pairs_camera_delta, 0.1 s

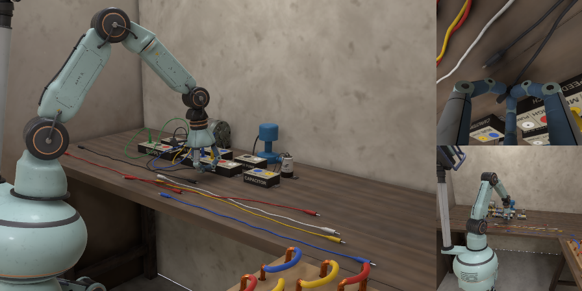R -46 88 1694, 11 97 22, 34 -25 91, 7, tips 0 -14 132, 7 7 129, -7 8 130. Base. Camera 560, -1 -96 -26

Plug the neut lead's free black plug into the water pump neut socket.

position x=+2 y=-22 z=-4 grip=-7 thumb thumb_x=+0 thumb_y=+8 thumb_z=-5 index index_x=-6 index_y=-6 index_z=-5 middle middle_x=+5 middle_y=-7 middle_z=-6 | base forward=+0 left=+0 turn_left=+0.0
